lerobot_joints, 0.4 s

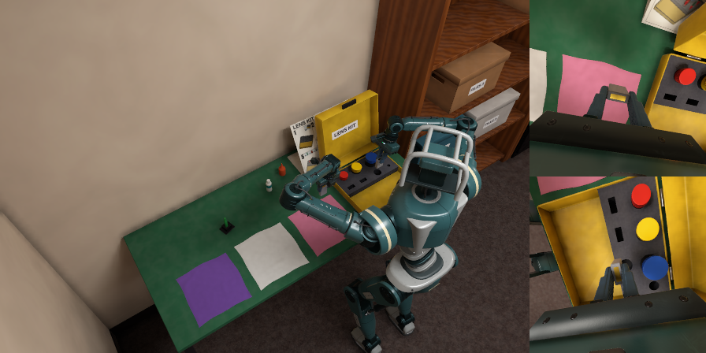R joints 83 55 -82 112 95 -81 -33, 426 -180 161, 0 25 -97, 100 -1 0, 15. L joints 109 37 -114 113 88 -70 76, 447 136 153, 20 1 -98, 1 -100 -1, 35. Torso joints 431. Base. Camera -547 931 1764, 57 -29 -77, -52 -85 -7
{"right_j1.pos": 83.1, "right_j2.pos": 54.7, "right_j3.pos": -82.1, "right_j4.pos": 111.7, "right_j5.pos": 94.8, "right_j6.pos": -81.4, "right_j7.pos": -33.4, "right_grip.pos": 14, "left_j1.pos": 109.1, "left_j2.pos": 36.8, "left_j3.pos": -114.4, "left_j4.pos": 113.2, "left_j5.pos": 87.8, "left_j6.pos": -70.3, "left_j7.pos": 75.7, "left_grip.pos": 32, "t1.pos": 430.7, "forward.pos": 0.0, "left.pos": 0.0, "turn_left.pos": 0.0}

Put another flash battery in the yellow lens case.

{"right_j1.pos": 79.9, "right_j2.pos": 45.3, "right_j3.pos": -84.2, "right_j4.pos": 108.1, "right_j5.pos": 88.8, "right_j6.pos": -77.8, "right_j7.pos": -27.2, "right_grip.pos": 0, "left_j1.pos": 109.2, "left_j2.pos": 36.8, "left_j3.pos": -114.4, "left_j4.pos": 113.3, "left_j5.pos": 87.8, "left_j6.pos": -70.3, "left_j7.pos": 75.7, "left_grip.pos": 1, "t1.pos": 430.7, "forward.pos": 0.1, "left.pos": 0.0, "turn_left.pos": 0.0}
